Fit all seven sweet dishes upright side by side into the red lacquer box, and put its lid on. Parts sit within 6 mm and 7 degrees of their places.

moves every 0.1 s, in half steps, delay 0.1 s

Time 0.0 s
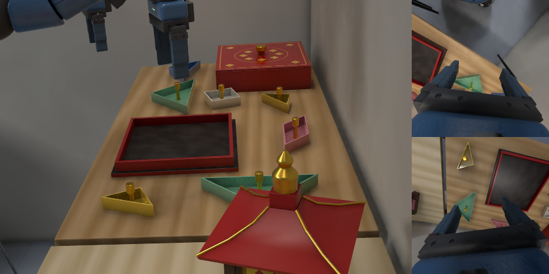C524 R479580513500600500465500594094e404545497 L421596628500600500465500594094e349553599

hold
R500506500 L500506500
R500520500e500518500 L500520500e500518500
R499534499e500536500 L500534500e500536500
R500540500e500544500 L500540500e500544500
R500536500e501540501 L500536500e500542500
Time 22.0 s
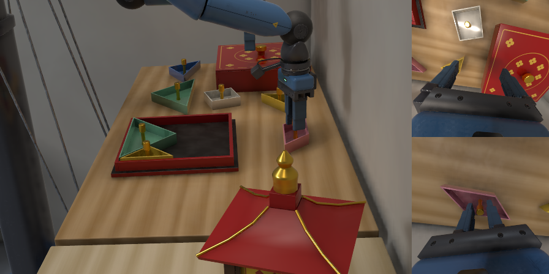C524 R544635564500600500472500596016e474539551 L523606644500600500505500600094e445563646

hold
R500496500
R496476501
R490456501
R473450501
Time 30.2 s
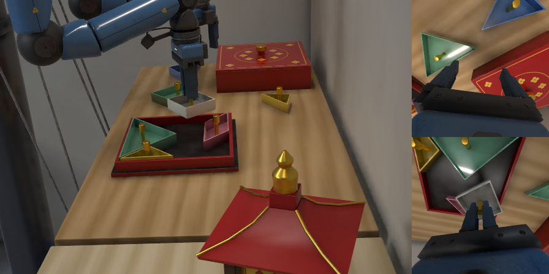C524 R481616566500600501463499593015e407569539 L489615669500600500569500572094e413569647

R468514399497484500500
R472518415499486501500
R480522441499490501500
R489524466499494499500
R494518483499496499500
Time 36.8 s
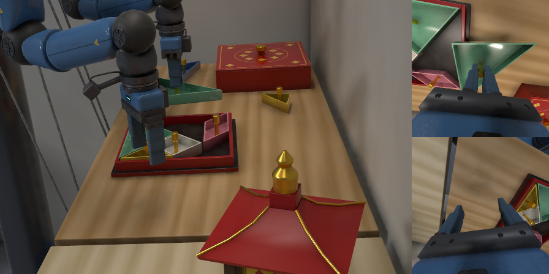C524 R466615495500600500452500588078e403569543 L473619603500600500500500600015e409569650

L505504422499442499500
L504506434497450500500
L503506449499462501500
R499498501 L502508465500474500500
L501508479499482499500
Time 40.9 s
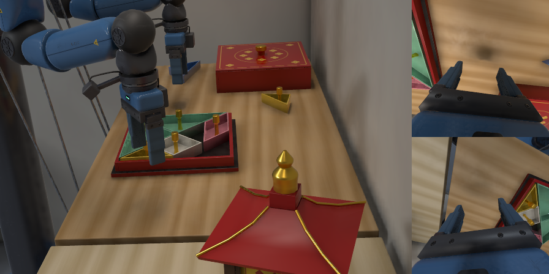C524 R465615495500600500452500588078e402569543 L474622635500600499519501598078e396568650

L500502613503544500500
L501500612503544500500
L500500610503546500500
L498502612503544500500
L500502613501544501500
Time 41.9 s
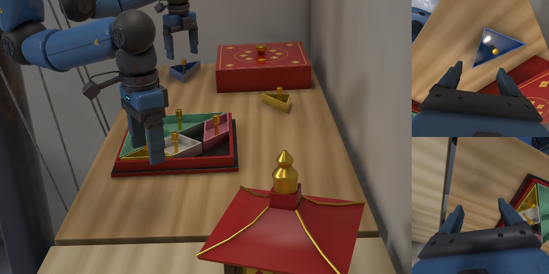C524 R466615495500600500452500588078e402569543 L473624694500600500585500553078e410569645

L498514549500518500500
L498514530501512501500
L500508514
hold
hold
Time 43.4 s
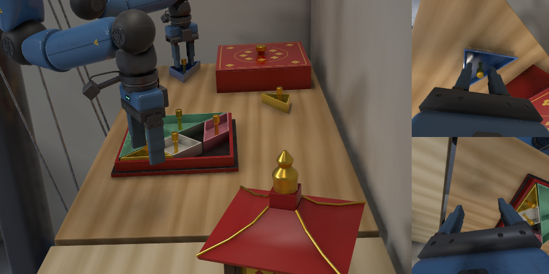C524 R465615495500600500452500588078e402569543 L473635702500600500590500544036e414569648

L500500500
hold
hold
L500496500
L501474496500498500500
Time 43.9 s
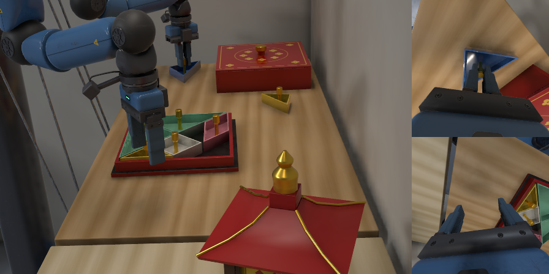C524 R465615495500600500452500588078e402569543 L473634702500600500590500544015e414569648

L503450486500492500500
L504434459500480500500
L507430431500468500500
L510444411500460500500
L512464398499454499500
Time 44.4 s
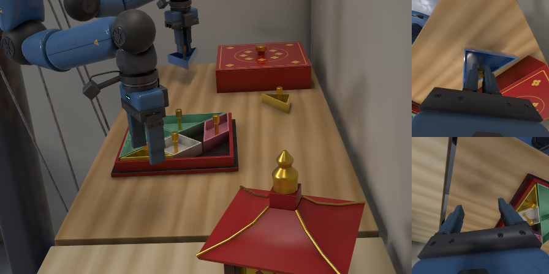C524 R465615495500600500452500588078e402569543 L475618688500600501577500563015e409569644

L513480394499450499500
L513488391497448500500
L513494391497450500500
L513500391497450500500
L515502390497448500500
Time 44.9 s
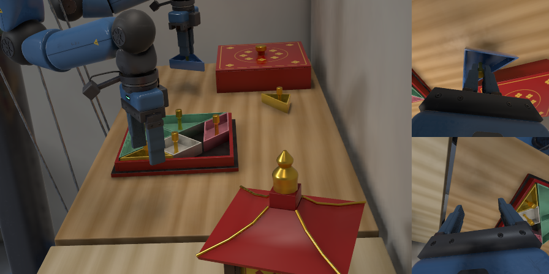C524 R465615495500600500452500588078e402569543 L479615658500600501539500592015e401569645

L515500390499448499500
L515500390500448500500
L515500390499448501500
L515500390497448500500
L515500390497450500500
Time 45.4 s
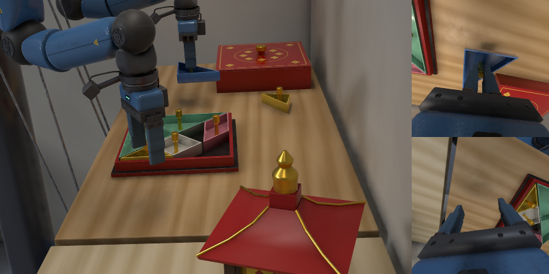C524 R466615495500600500452500588078e402569543 L483615628500600501490499599015e407569649

L513500391497450500500
L513500391499448499500
L515500390499448499500
L516498388499448501500
L515498390499448501500
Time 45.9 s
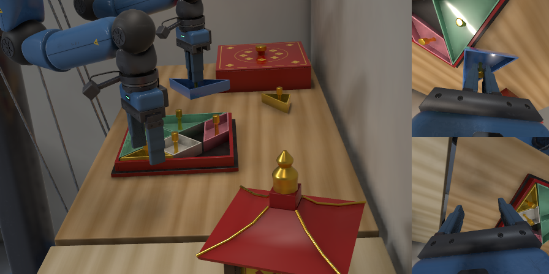C524 R465615495500600500452500588078e402569543 L487615598500600501444499583015e421569641

L515500390499450499500
L515500390499450499500
L515498390497448500500
L515498390497448500500
L515498390500450500500
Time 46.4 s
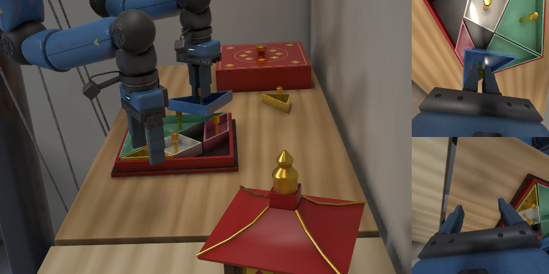C524 R466615495500600500452500588078e402569543 L491615567500600500412500547015e435564624

L515498393500450500500
L513500397499452499500
L510510414499460499500
L509520435499470499500
L506526460497482500500
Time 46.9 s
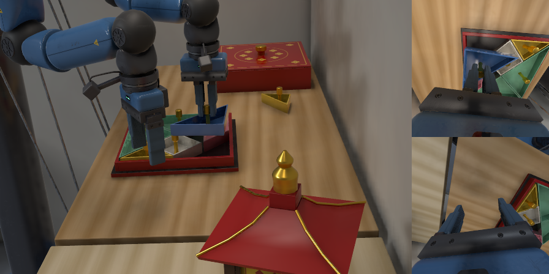C524 R466615495500600500452500588078e402569543 L494618542500600501400500508015e445552605

L504524484497492500500
L500514497
L500504500
hold
hold
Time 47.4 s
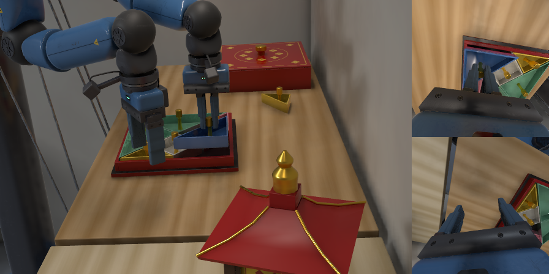C524 R465615495500600500452500588078e402569543 L494622540500600499400500504015e446551603

hold
hold
L499502501
L499508501503500500500
L500514500
L500516500
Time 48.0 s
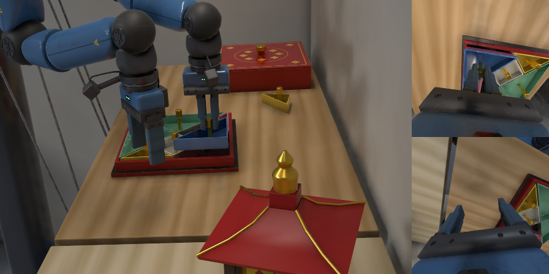C524 R466615495500600500452500588078e402569543 L494623540500600501400500504015e447550602

L500522500
L500524500
L500522500
L499520501
L500514500
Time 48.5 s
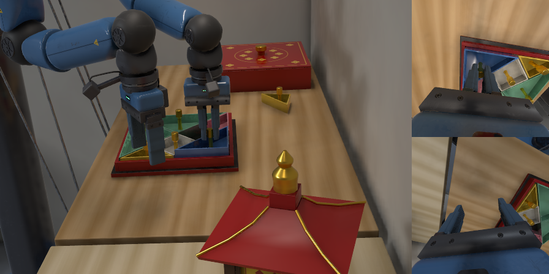C524 R466615495500600500452500588078e402569543 L494630540500600501400500504015e448549601

L501508499
L500504500
hold
hold
hold
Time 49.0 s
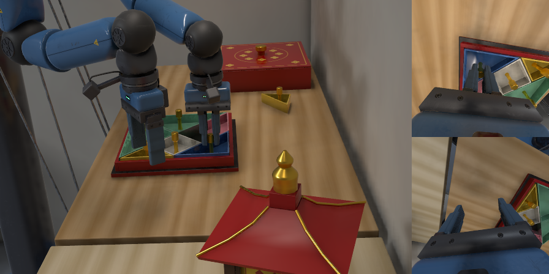C524 R466615495500600500452500588078e402569543 L494631540500600501400500504015e448548600

hold
L500500500500500500540
L500502500500500500540
L500502500500500500540
L500502500500500500540
L500498500500500500540
L500494503500502500535
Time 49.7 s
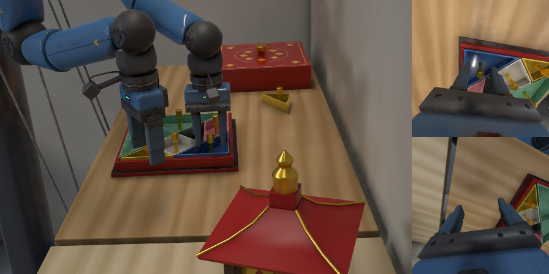C524 R466615495500600500452500588078e402569543 L494632540500600501400500504055e448548600

L506484511500512500500
L514472526499524501500
L527470544499544501500
L535478561500560500500
L539486568500568500500
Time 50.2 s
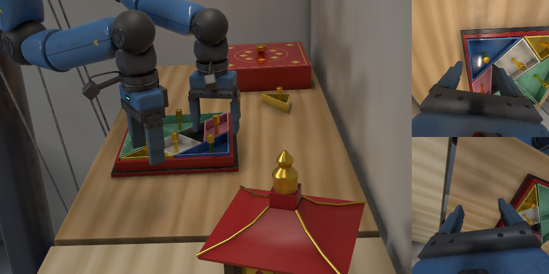C524 R465615495500600500452500588078e402569543 L499626547500600500405500530078e447552606

L541490569500570500500
L542492568500570500500
L541496569501570499500
L542498568501570499500
L541500569500570500500
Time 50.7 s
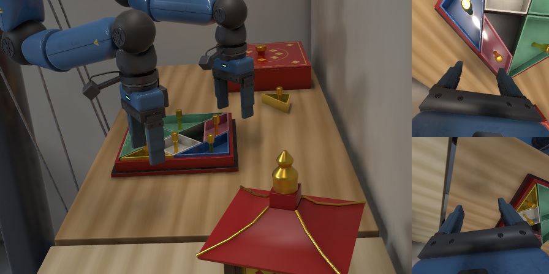C524 R465615495500600500452500588078e402569543 L511624569500600500450500587078e449557618

L539498568500570500500
L539500568500572500500
L541500569501572499500
L541500569501570499500
L541500567501570501500
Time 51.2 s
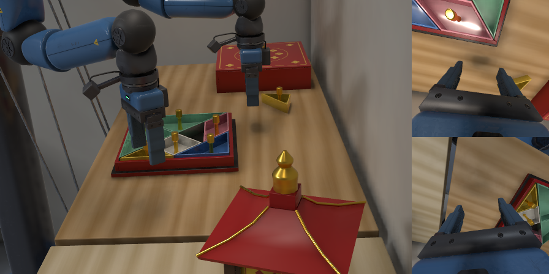C524 R466615495500600500452500588078e402569543 L521624586500600499509501600078e451558625

L542500568501570501500
L541500569501572499500
L541500569500572497500
L541502567500570500500
L538504564500566500500
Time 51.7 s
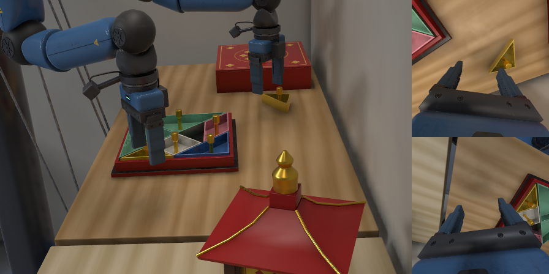C524 R465615495500600500452500588078e402569543 L534624608500600500575501567078e459555632

L532504555501558499500
L527504544501546499500
L520506531500532500500
L513506521500522500500
L504504510
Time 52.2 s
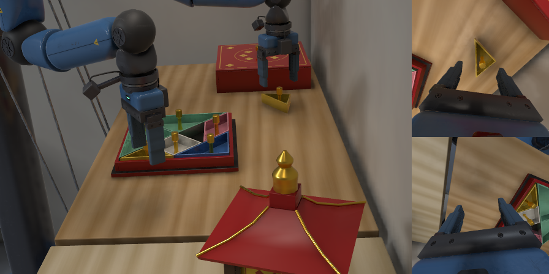C524 R466615495500600500452500588078e402569543 L541626619500600500595501532078e464553636

hold
L500500500
hold
L500502500500500500460
L500522500500502500460
L500540500500500500460
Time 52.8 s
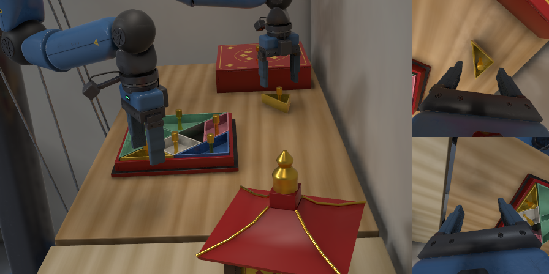C524 R465615495500600500452500588078e402569543 L541627619500600500595500531078e464553636

L500536500
L500524500
L500512500500500500460
L500502500500500500460
L500500500500500500461
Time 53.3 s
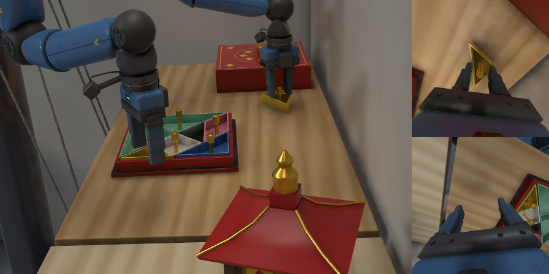C524 R466615495500600500452500588078e402569543 L541635619500600500595500532038e467550635

hold
hold
hold
hold
L499494499
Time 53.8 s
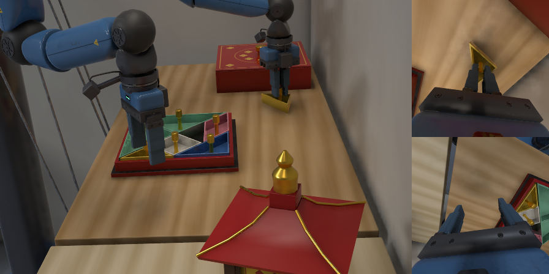C524 R466615495500600500452500588078e402569543 L541635619500600500595500532015e467550635

L496474496500496500500
L492450491501490499500
L477434477500472500500
L462430462500452500500
L452444452500440500500
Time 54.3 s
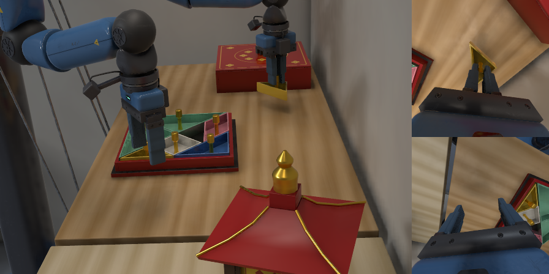C524 R466615495500600500452500588078e403569543 L536621614500600500586500551015e459556634

L448462447500434500500
L446476446499432501500
L446484446499432501500
L448490445499430501500
L448494445500430500500
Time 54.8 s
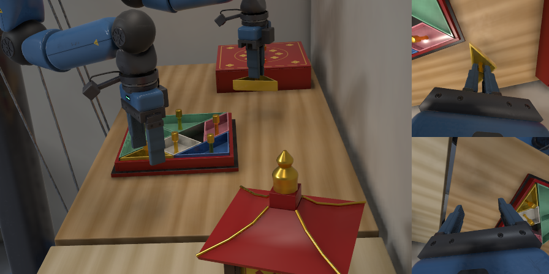C524 R466615495500600500452500588078e402569543 L522614599500600500537500593015e449561631

L446496446500430500500
L448496447499430501500
L448500447499430501500
L448500445500430500500
L448500445500432500500
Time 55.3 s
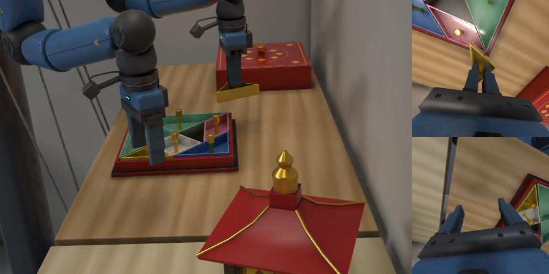C524 R466615495500600500452500588078e402569543 L507614584500600500471500596015e441563628

L446500446499432501500
L448498447499430501500
L448500447500430500500
L449504449500432500500
L452510449500436500500
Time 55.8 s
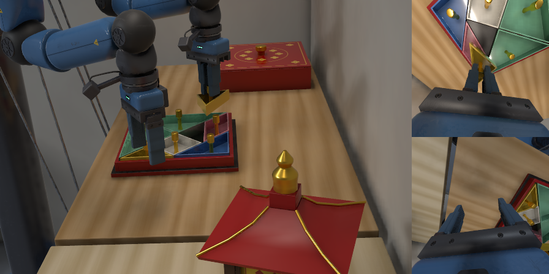C524 R465615495500600500452500588078e402569543 L493614569500600501418500558015e436563624

L459518456499444501500
L466524466497456500500
L479528479499472499500
L490526490500486500500
L497514497
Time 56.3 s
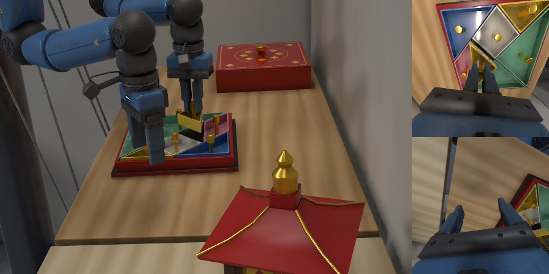C524 R465615495500600500452500588078e402569543 L485621560500600500403500525015e434563622

hold
hold
hold
L501504501500498500500
L501510501
L500514500
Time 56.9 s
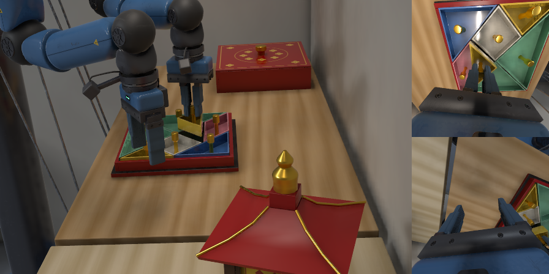C524 R465615495500600500452500588078e402569543 L485622560500600500403500524015e434563622

L500518500
L500522500
L500524500
L500524500
L500520500
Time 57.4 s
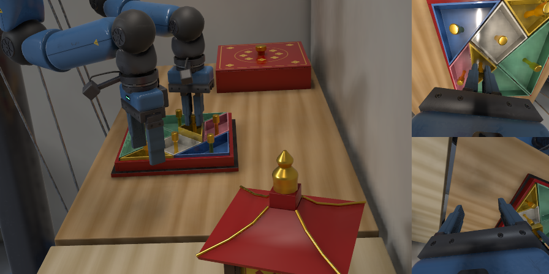C524 R466615495500600500452500588078e402569543 L485629560500600500403500524015e434563621

L500514500
L499510501
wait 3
L500500500500500500540
L500502500500500500540
L500502500500500500540
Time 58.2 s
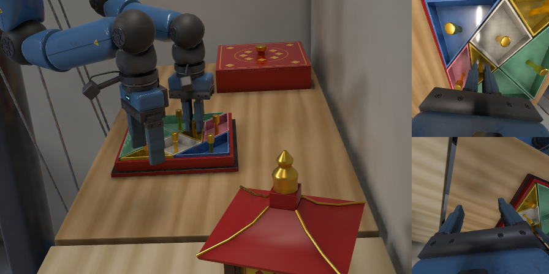C524 R465615495500600500452500588078e402569543 L485632561500600500403500524015e434563621

L500502500500500500540
L500500500500500500540
L500494500500500500540
L503474506500502500540
L506454517500504500536
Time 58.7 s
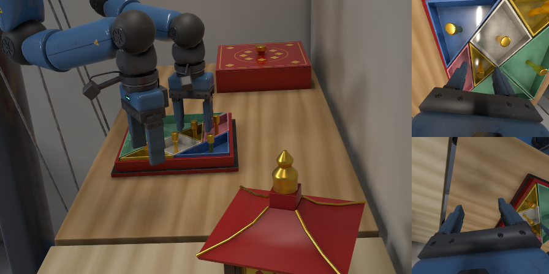C524 R466615495500600500452500588078e402569543 L485629561500600500403500525072e434563622

L515442544500508500500
L528442571500516500500
L536454591500520500500
L539472602501522501500
L542484605501522501500
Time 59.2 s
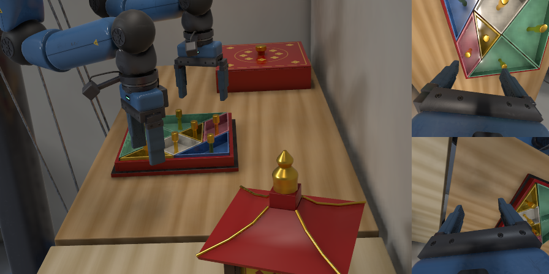C524 R465615495500600500452500588078e403569543 L493616581500600499408500539094e432566632

L542492605501524499500
L541498606501524499500
L542500608501524499500
L542500608503524500500
L543500606501524501500
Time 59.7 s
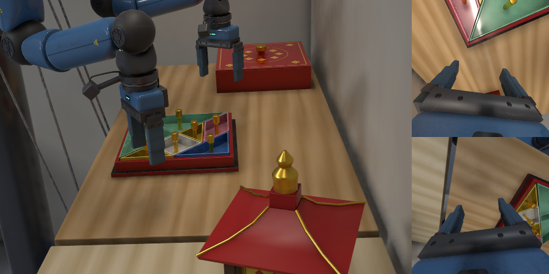C524 R465615495500600500452500588078e402569543 L503615607500600499418501557094e430567639

L543500606500524500500
L543500606501524499500
L543500606501524499500
L542500608501522499500
L543500609501522499500
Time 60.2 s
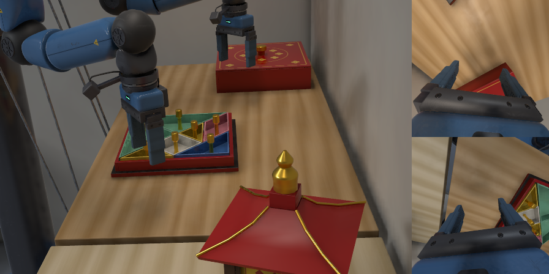C524 R465615495500600500452500588078e402569543 L516615640500600499434501576094e437566645

L543502606503524500500
L545500608503524500500
L543500606501524499500
L541500603500522500500
L538500598500520500500
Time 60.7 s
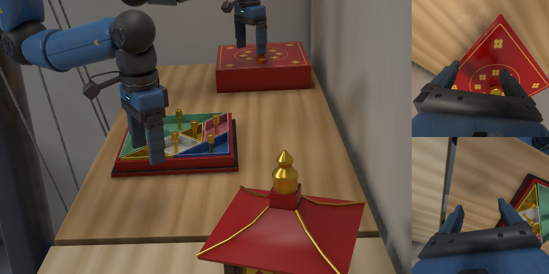C524 R466615495500600500452500588078e402569543 L526615666500600499451501587094e446563652

L535498584501518499500
L527498567503516500500
L518498547503512500500
L513498530501506499500
L507498516
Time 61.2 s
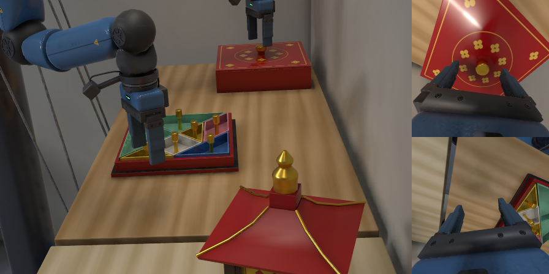C524 R466615495500600500452500588078e402569543 L534615686500600500465500594094e457556661

hold
L500500500500500500500
hold
L500504500500500500460
L499522501500500500460
L499540501500500500460
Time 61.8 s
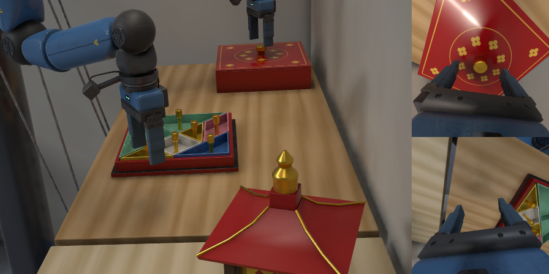C524 R466615495500600500452500588078e402569543 L534616687500600500465500594094e459556662

L500538500
L500526500500500500460
L500512500500500500460
L500502500500500500460
L500498500501500499460
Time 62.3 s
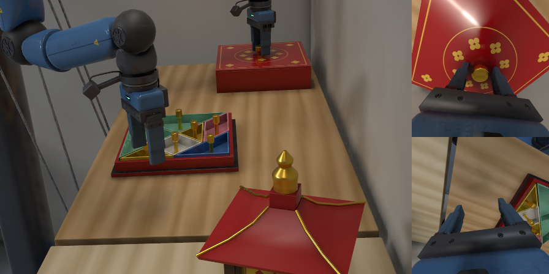C524 R466615495500600500452500588078e402569543 L534624687500600500465500594054e459555662

L500500500500500500460
L500500500500500500460
L500498500500500500490
L500498500500500500490
L500494500500500500490
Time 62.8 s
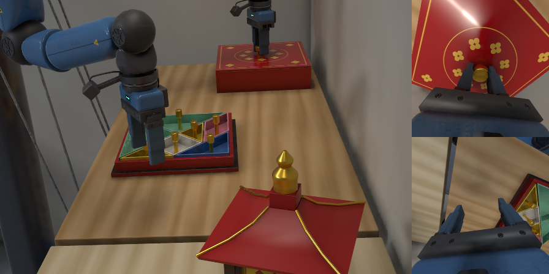C524 R466615495500600500452500588078e402569543 L534624687500600500465500594033e459555662

L499474496
L494450489
L482432465
L469424438
L459438416
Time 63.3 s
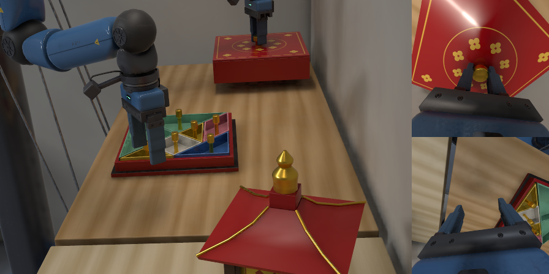C524 R466615496500600500452500588078e403569543 L531611679500600500465500594033e454559658

L455458404
R499500499 L452476398
L451486397
L448494397
L448496397
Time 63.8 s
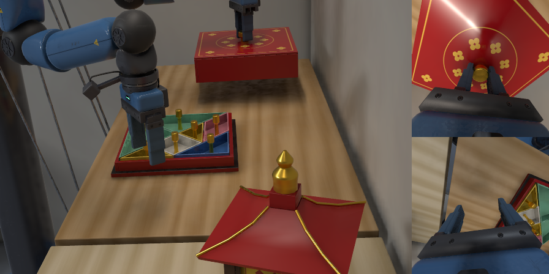C524 R466615495500600500452500588078e402569543 L518604652500600500465500594033e440565648

L449498395
L451498397500500500500
L449498395
L449498395
L451498397497500500500
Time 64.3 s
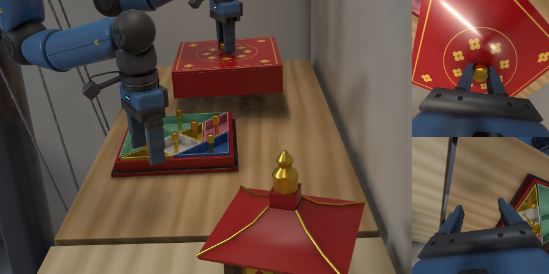C524 R466615495500600500452500588078e402569543 L504604623500600501464499593033e430568642

L448498397
L448498397499500501500
L449498395
L451498394
L451498394
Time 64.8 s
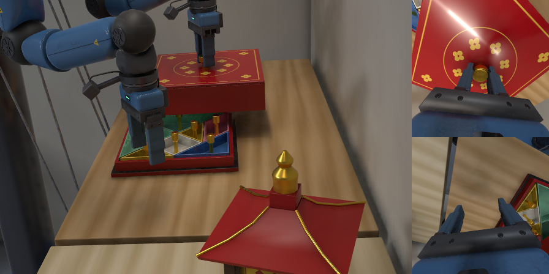C524 R465615495500600500452500588078e402569543 L490604594500600500464500593033e427568637

L451498397500500500500
L451498397
L451496397
L454500405497500500500
L466512429
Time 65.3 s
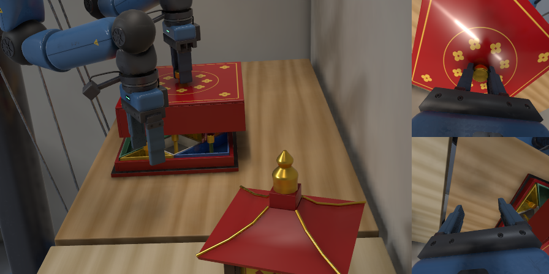C524 R465615495500600500452500588078e402569543 L477605567500600500463500593033e429566627

L479526456
L490530479
L497526494
L500512500
hold
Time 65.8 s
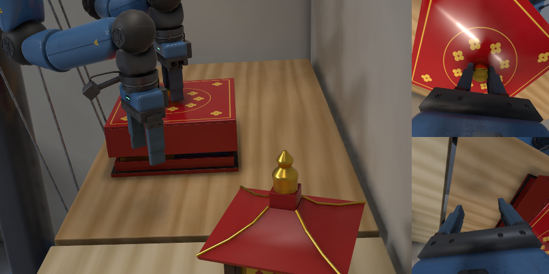C524 R466615495500600500452500588078e402569543 L475612561500600500463500593033e429565625

L499496499
hold
hold
hold
L499504501
L499510501501498501500
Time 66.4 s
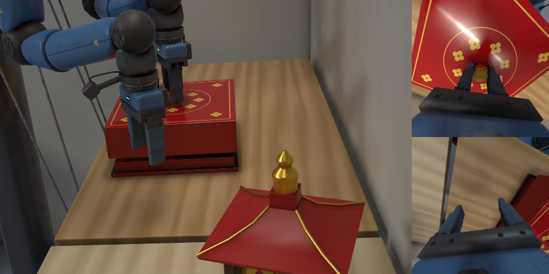C524 R465615495500600500452500588078e402569543 L475612560500600500463500593033e429565625

L499514501
L500516500
L499518501
L499518501
L500516500
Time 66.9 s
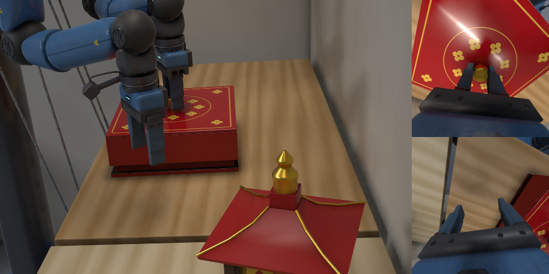C524 R466615495500600500452500588078e402569543 L474617561499600500462500593033e428565625

L500512500
L500508500
L499504501
L499500501
hold
